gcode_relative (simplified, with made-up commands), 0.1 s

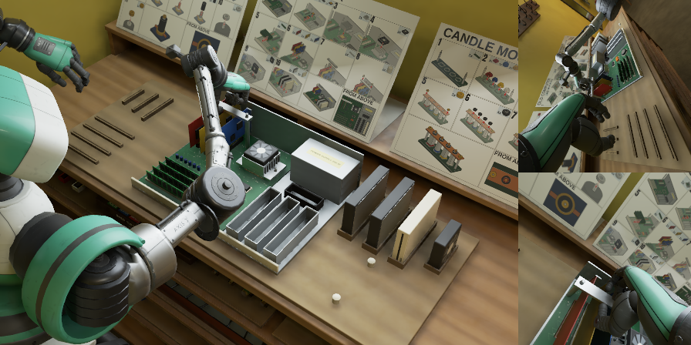R 666 43 111, -2 3 -100, 100 -2 -2, 14, tips 17 27 106, 17 67 108, 6 44 69, -10 40 62, -22 40 55. L 428 308 204, 36 9 -93, -36 93 -5, 30, tips 14 -24 124, 24 -69 125, 7 -70 125, -10 -40 66, -21 -39 60. Base. Camera -251 -771 1026, 58 45 -68, 61 -79 0

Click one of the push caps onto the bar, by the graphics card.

T1 G91 G1 X0.0 Y0.0 Z0.0 A0.0 B0.0 C0.0 S13.8
T1 M100 (ring) 0.1 -0.1 1.3
T2 G91 G1 X0.0 Y0.0 Z0.0 A0.0 B0.0 C0.0 S30.3
